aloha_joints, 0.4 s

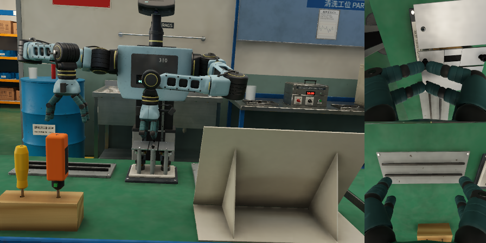R joints 108 74 -103 123 97 -91 -42, 396 -284 180, 0 0 -100, 0 100 0, 109, tips 18 -62 131, 19 63 131, -19 63 131, -19 -62 131. L joints 78 20 -86 107 -101 93 81, 382 0 104, 0 0 -100, 100 -9 0, 1, tips 18 8 109, 19 -9 109, -19 -7 109, -19 8 108. Torso joints 740. Base. Camera 1563 62 415, -98 4 -19, 4 100 5
[1.353, 0.345, -1.494, 1.864, -1.770, 1.631, 1.418, 0.01, 0.018, 0.008, 0.109, 0.019, -0.009, 0.109, -0.019, -0.007, 0.109, -0.019, 0.008, 0.108, 1.891, 1.286, -1.805, 2.138, 1.685, -1.584, -0.728, 0.97, 0.018, -0.062, 0.131, 0.019, 0.063, 0.131, -0.019, 0.063, 0.131, -0.019, -0.062, 0.131, 0.740, 0.000, 0.000, 0.000]

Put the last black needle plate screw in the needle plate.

[1.348, 0.344, -1.499, 1.860, -1.777, 1.625, 1.416, 0.03, 0.018, 0.011, 0.109, 0.019, -0.011, 0.109, -0.019, -0.009, 0.109, -0.019, 0.010, 0.108, 1.891, 1.286, -1.805, 2.138, 1.685, -1.584, -0.728, 0.97, 0.018, -0.062, 0.131, 0.019, 0.063, 0.131, -0.019, 0.062, 0.131, -0.019, -0.062, 0.131, 0.740, 0.000, 0.000, 0.000]
